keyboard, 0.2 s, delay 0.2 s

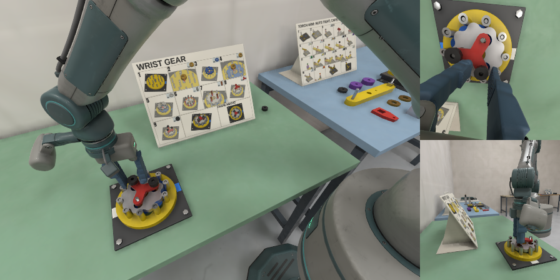R -241 420 290, 0 100 1, -98 0 -22, 36. Camera 499, -2 69 72, 100 4 0

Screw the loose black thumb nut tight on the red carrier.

> d6 s4 q25
